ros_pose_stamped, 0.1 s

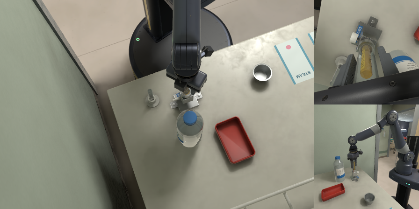R 453 -295 126, 0 0 -100, 91 41 0, 42. Camera 794 -548 1222, -30 13 -95, 57 82 -7
pose: {position: {x: 0.4528, y: -0.2947, z: 0.1259}, orientation: {x: 0.544, y: 0.839, z: 0.001, w: 0.001}}
gripper: {position: 0.0418}

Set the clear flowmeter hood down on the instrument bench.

pose: {position: {x: 0.4527, y: -0.2952, z: 0.1265}, orientation: {x: 0.742, y: 0.670, z: 0.003, w: 0.002}}
